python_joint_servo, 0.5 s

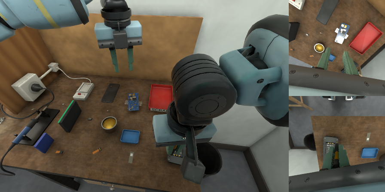R joints 151 21 -105 123 108 -73 82, 377 -45 87, 0 0 -100, -24 97 0, 12. L joints 143 25 -88 82 104 -101 79, 567 122 196, -1 0 -100, 35 -94 0, 32. Torso joints 267. Base. Head 8 45. Camera 236 11 410, 70 10 -71, 14 -99 0
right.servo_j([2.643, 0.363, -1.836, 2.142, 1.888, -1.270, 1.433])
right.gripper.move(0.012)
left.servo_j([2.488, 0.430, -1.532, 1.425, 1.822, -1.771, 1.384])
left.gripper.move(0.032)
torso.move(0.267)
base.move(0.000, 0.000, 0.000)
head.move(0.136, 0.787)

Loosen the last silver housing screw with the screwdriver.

right.servo_j([2.761, 0.328, -1.952, 2.141, 1.963, -1.151, 2.457])
right.gripper.move(0.000)
